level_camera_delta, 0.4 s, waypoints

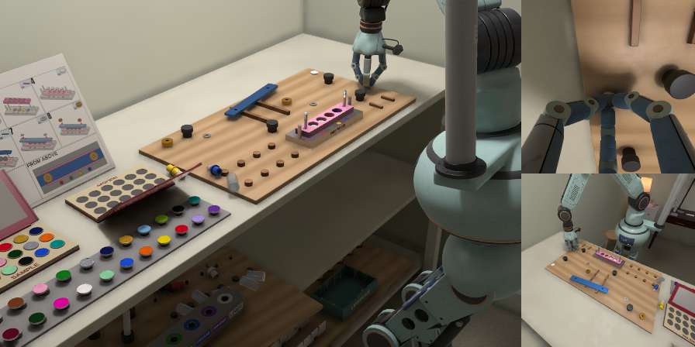R 287 745 1809, 0 100 0, -95 0 -30, 8, tips 0 -11 146, 13 7 146, -9 5 146. Base. Camera 779, -1 50 87, 100 1 0

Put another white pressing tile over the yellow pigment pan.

R470455446500498500492t500512494i483490490m515491490
